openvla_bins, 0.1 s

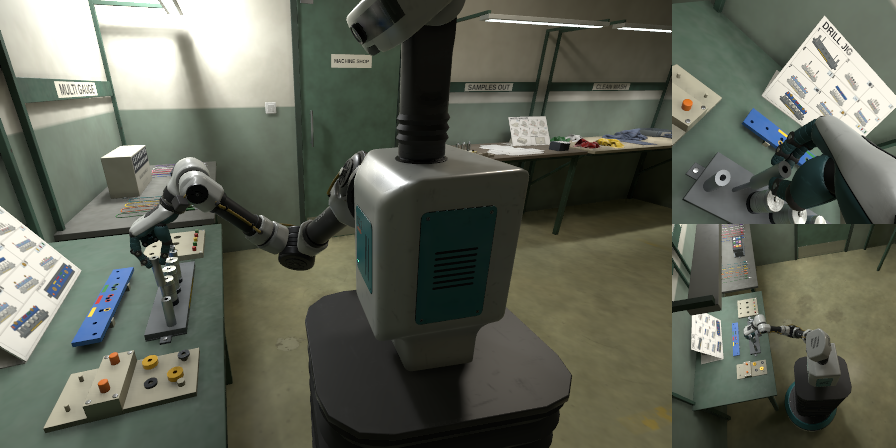R -428 86 800, -4 91 41, -95 9 -29, 10, tips 16 32 125, 24 58 125, 7 57 126, -10 42 56, -22 41 51. Base. Camera 555, 0 -93 -38

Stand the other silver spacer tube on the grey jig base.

128 130 129 128 128 128 0 128 128 128 128 128 128 128 128 128 128 128 128 128 128 128 128 128 128
